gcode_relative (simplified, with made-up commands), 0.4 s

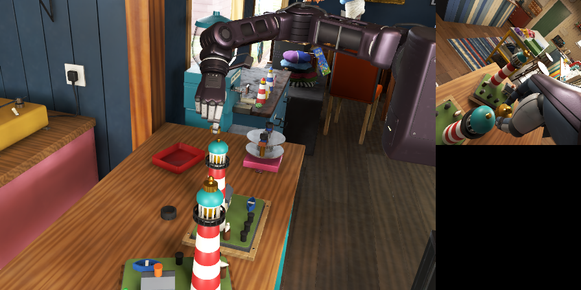R 474 -16 301, 1 1 -100, -22 97 1, 10, tips 13 24 104, 13 55 105, 6 38 53, -9 35 47, -18 35 43. Base. Camera 256 769 652, 23 -87 -44, -96 -28 5

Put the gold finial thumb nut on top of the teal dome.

G91 G1 X-5.7 Y-2.8 Z-4.3 A-0.6 B0.0 C1.1 S0.0
